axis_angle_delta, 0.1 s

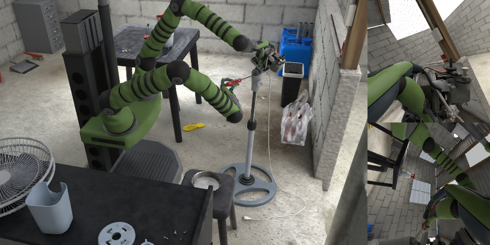R 600 126 843, 29 96 -2, -87 27 40, 8, tips 6 35 146, 21 46 139, 7 69 144. L 744 260 939, 29 38 -88, -45 -75 -48, 83, tips 15 8 144, 23 -95 143, 5 -86 143. Camera 788 -1491 1712, -23 79 -56, 96 26 -3

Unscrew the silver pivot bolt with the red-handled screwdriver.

right position: -0.7 0.4 0.1; rotation: 0.55 0.84 0.00 31.9; gripper: 0.0; thumb: 0.4 2.5 -0.4; index: 0.0 0.2 0.1; middle: -0.1 -2.6 -1.1
left position: -0.1 -0.1 0.4; rotation: -0.81 0.44 0.39 0.2; gripper: 6.9; thumb: 0.2 -3.4 0.2; index: -0.1 1.3 0.2; middle: 0.1 1.9 -0.6
